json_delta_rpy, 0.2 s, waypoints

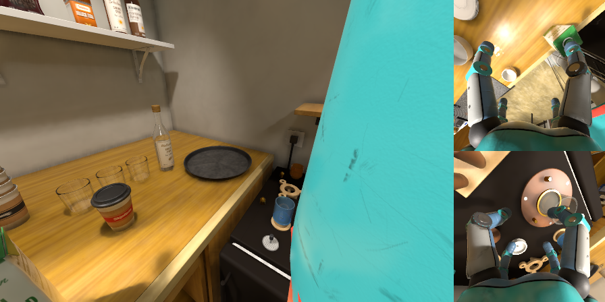R -35 -515 97, 22 22 -95, 98 -4 21, 77, tips 0 -45 123, 45 0 123, 0 45 123, -45 0 123. L 477 103 428, 0 0 -100, 0 -100 0, 126, tips 0 73 123, 73 0 123, 0 -73 123, -73 0 123. Base. Head -58 25. Camera 125 -78 445, 48 -77 -42, -85 -53 0

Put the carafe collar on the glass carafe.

{"right": {"position": {"x": -29.7, "y": -40.4, "z": -9.3}, "rotation": {"roll": -3.9, "pitch": 3.5, "yaw": -0.1}, "thumb": {"thumb_x": 0.0, "thumb_y": -0.3, "thumb_z": 0.7}, "index": {"index_x": 0.3, "index_y": 0.0, "index_z": 0.0}, "middle": {"middle_x": 0.0, "middle_y": 0.3, "middle_z": 0.0}, "ring": {"ring_x": -0.3, "ring_y": 0.0, "ring_z": 0.0}}}
